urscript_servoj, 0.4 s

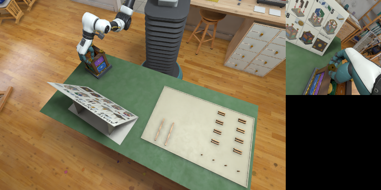R joints 38 17 88 -1 -91 24, 586 -391 169, 0 0 -100, 87 -50 0, 15, tips 13 32 123, 25 62 125, 5 62 125, -10 43 56, -22 42 51. Torso joints 352. Base. Camera 1091 93 823, -45 -14 -88, -23 97 -4
servoj([0.6668, 0.2959, 1.5331, -0.0099, -1.5852, 0.4169])
rq_move(215)
set_thumb([0.013, 0.032, 0.123])
set_index([0.025, 0.062, 0.125])
set_middle([0.005, 0.062, 0.125])
set_ring([-0.010, 0.043, 0.056])
set_little([-0.022, 0.042, 0.051])
set_torso([0.352])
set_base([0.000, 0.000, 0.0000])

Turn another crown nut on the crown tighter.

servoj([0.6961, 0.2447, 1.4800, -0.1570, -1.6145, 0.5549])
rq_move(254)
set_thumb([0.021, 0.065, 0.108])
set_index([0.021, 0.046, 0.119])
set_middle([0.005, 0.046, 0.117])
set_ring([-0.010, 0.042, 0.056])
set_little([-0.021, 0.041, 0.051])
set_base([0.000, 0.000, 0.0002])
